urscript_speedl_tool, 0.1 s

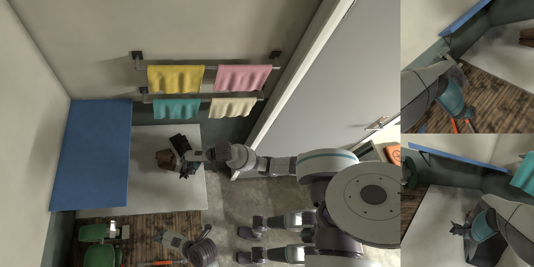R 26 1223 457, -28 93 -25, -90 -17 40, 0, tips 20 44 154, 25 65 155, 6 64 154. L -27 1186 101, -6 100 2, 96 6 -29, 62, tips 21 -17 153, 30 -99 154, 6 -99 154. Base. Camera 2227, 7 87 48, 100 -8 0

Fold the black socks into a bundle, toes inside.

speedl(in_tool([-0.078, 0.021, -0.040, -0.08, 0.37, 0.07]), a=5) # right
rq_move(255) # right
set_thumb([0.000, 0.000, 0.000]) # right
set_index([0.000, 0.000, 0.000]) # right
set_middle([0.000, 0.000, 0.000]) # right
speedl(in_tool([0.000, 0.000, 0.000, 0.00, 0.00, 0.00]), a=5) # left
rq_move(123) # left
set_thumb([0.000, 0.000, 0.000]) # left
set_index([0.000, 0.000, 0.000]) # left
set_middle([0.000, 0.000, 0.000]) # left
set_base([0.000, 0.000, 0.00])
